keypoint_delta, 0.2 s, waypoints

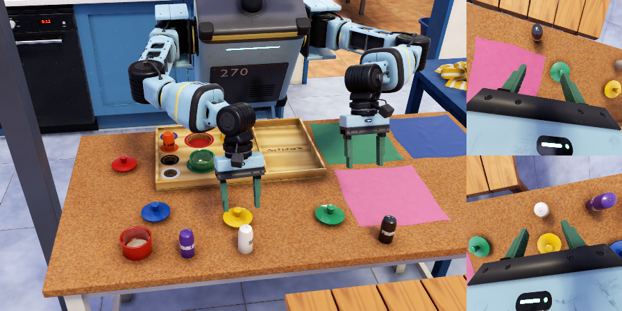R 21 728 852, 6 94 -34, -98 -1 -20, 66. L 333 674 952, 6 90 -42, -99 0 -15, 69. Base. Camera 838, 0 57 82, 100 0 0

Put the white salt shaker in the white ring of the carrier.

R511527465493502505502502508 L499501500505499500497498498 B500500500
